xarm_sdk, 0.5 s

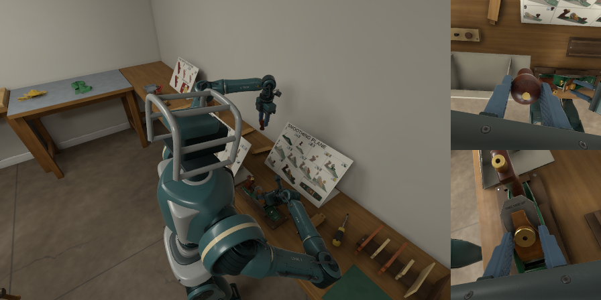R 385 85 931, -11 70 -70, 99 7 -9, 35. L 497 315 1211, 0 0 -100, -2 -100 0, 38. Base. Camera -92 -459 1826, 33 69 -65, 90 -43 0
right.set_servo_cartesian([384.8, 85.1, 930.7, -172.9, -44.9, 89.3])
right.set_gripper_position(271)
left.set_servo_cartesian([496.7, 315.5, 1210.9, -180.0, 0.0, -1.0])
left.set_gripper_position(293)
base.move(0.0, 0.0, 0.0)

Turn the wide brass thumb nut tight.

right.set_servo_cartesian([384.8, 85.4, 930.8, -220.2, -23.1, 165.0])
left.set_servo_cartesian([496.7, 315.5, 1211.0, -180.0, 0.0, -1.0])
left.set_gripper_position(236)
base.move(0.0, 0.1, 0.0)
